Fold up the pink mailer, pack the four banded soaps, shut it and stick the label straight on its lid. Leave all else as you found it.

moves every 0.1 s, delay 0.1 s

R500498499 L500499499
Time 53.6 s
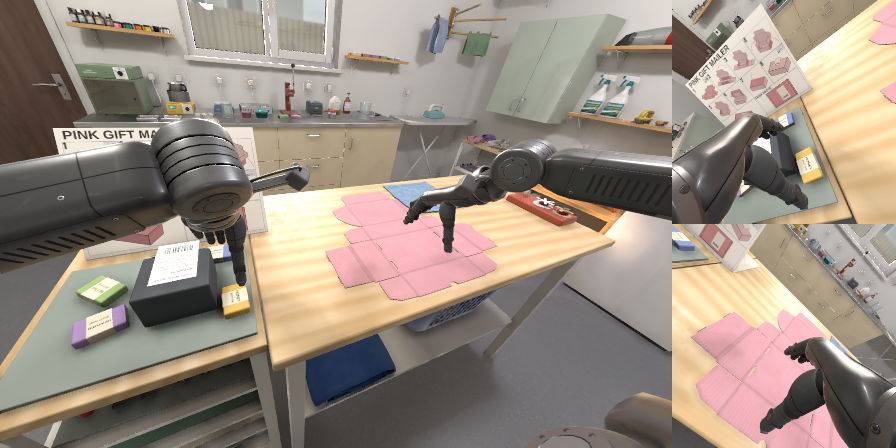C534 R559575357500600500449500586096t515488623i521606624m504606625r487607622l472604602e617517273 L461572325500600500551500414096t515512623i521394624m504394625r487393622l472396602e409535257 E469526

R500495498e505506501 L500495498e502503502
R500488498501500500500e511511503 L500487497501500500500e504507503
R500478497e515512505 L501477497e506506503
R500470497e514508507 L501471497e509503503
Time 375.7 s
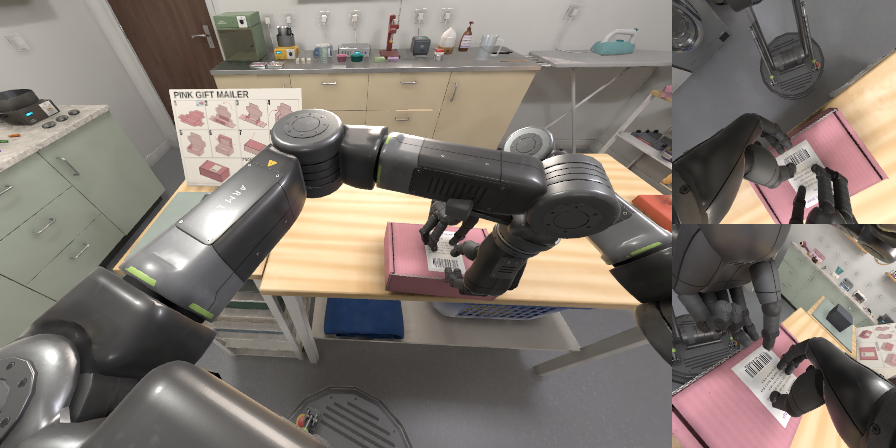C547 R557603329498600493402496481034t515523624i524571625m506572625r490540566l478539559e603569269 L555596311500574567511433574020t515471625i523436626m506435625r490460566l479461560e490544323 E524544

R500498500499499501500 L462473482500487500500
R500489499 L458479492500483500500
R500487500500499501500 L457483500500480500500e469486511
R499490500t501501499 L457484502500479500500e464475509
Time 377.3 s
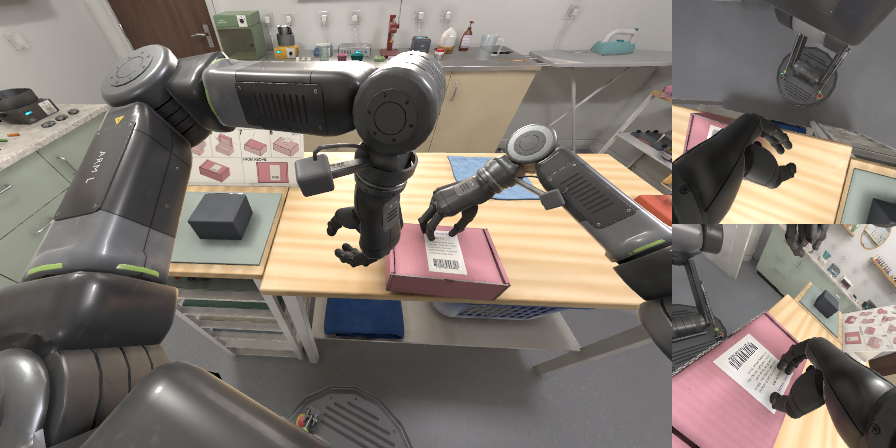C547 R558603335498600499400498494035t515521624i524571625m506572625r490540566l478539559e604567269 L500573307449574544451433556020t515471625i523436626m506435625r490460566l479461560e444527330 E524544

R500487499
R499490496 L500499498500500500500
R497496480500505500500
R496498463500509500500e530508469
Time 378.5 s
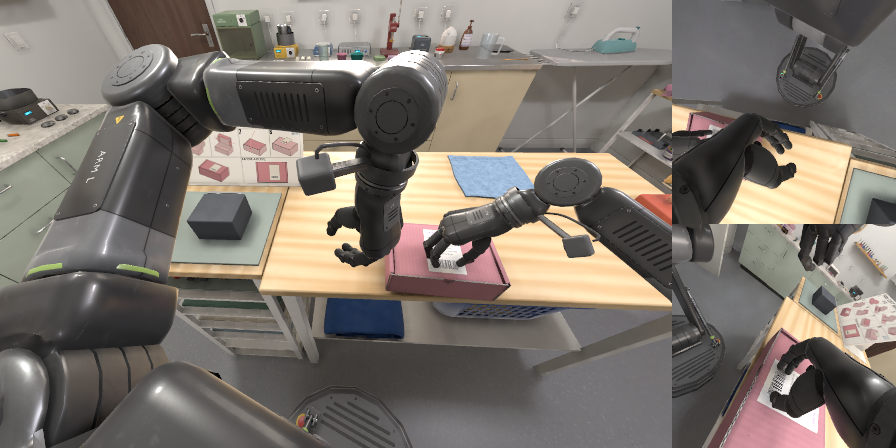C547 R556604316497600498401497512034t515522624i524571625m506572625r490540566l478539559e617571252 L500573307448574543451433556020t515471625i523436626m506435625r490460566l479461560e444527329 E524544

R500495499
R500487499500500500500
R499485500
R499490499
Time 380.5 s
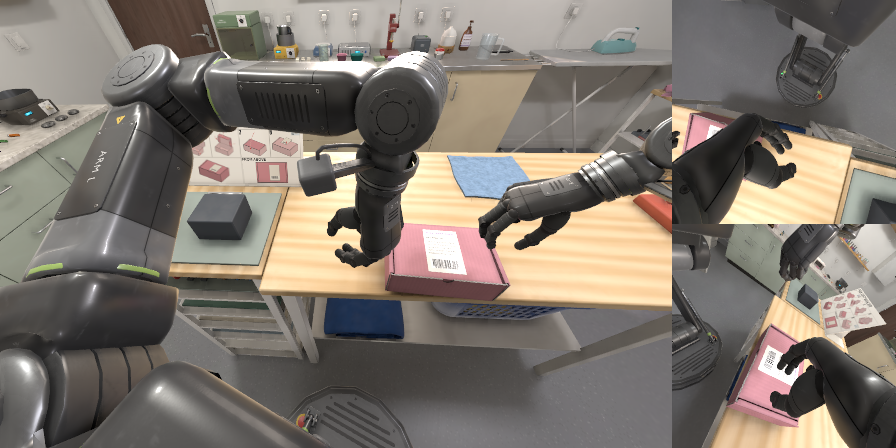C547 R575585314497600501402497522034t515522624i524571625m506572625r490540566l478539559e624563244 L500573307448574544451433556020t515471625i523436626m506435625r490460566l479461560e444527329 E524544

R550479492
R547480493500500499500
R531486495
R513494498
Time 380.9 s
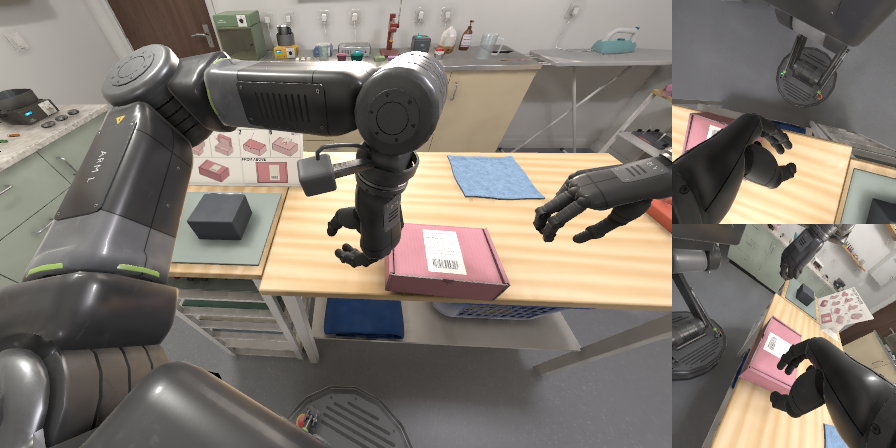C547 R596577311497600501402497522034t515522624i524571625m506572625r490540566l478539559e626559239 L500573307448574543451433556020t515471625i523436626m506435625r490460566l479461560e444527329 E524544

hold
R498499500
hold
hold
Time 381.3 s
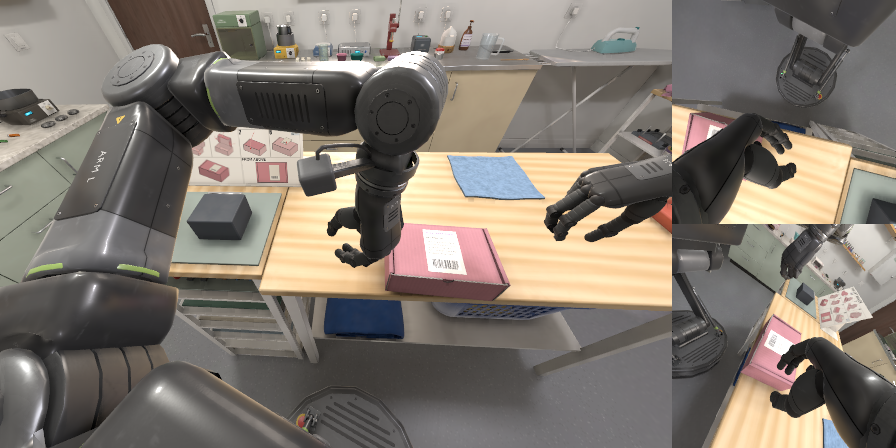C547 R598576311497600501402497522034t515522624i524571625m506572625r490540566l478539559e627558239 L500573307448574543451433556020t515471625i523436626m506435625r490460566l479461560e444527329 E524544

hold
R498498499
Re501496499
hold
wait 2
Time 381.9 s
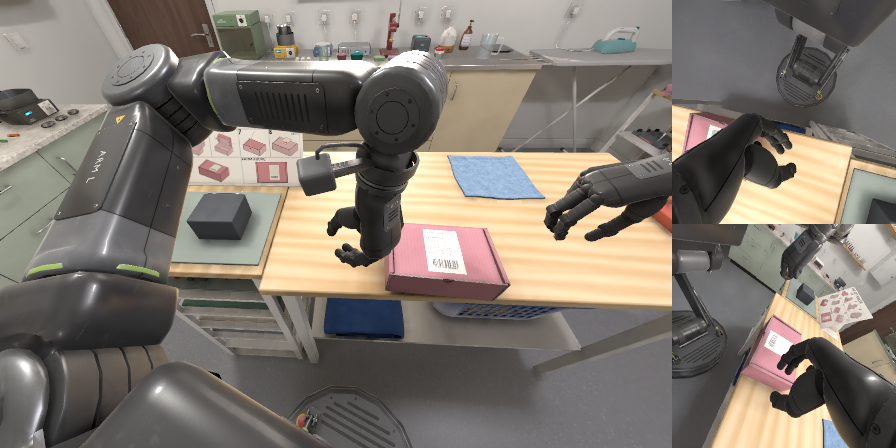C547 R598576311498600501402498522034t515522624i524571625m506572625r490540566l478539559e627557239 L500573307448574543451433556020t515471625i523436626m506435625r490460566l479461560e444527329 E524544

hold
hold
hold
hold
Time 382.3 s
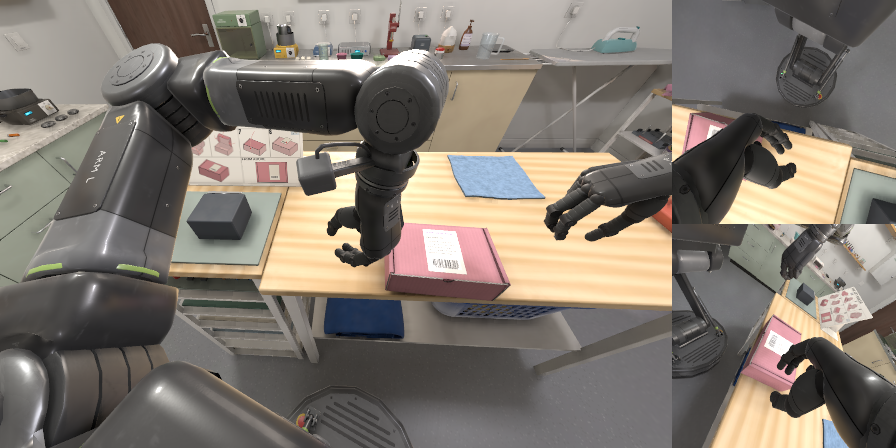C547 R598576311498600501402497522034t515522624i524571625m506572625r490540566l478539559e627557239 L500573307448574543451433556020t515471625i523436626m506435625r490460566l479461560e444527329 E524544

hold
hold
hold
hold
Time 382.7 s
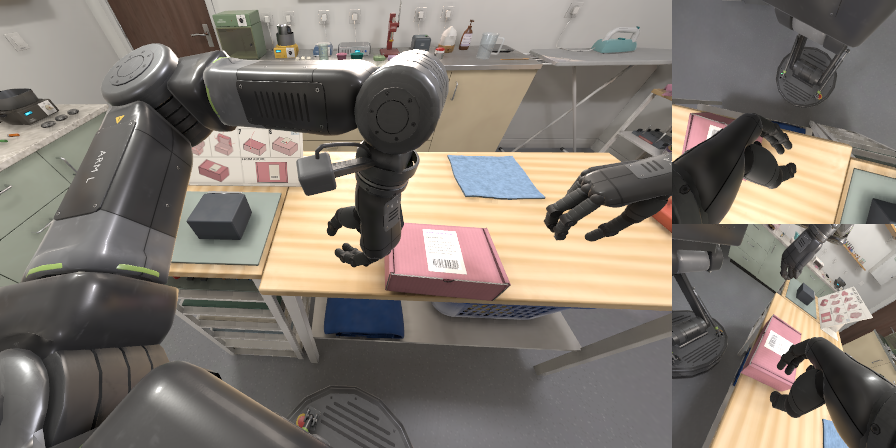C547 R598576311498600501402497522034t515522624i524571625m506572625r490540566l478539559e627557239 L500573307448574543451433556020t515471625i523436626m506435625r490460566l479461560e444527329 E524544

done
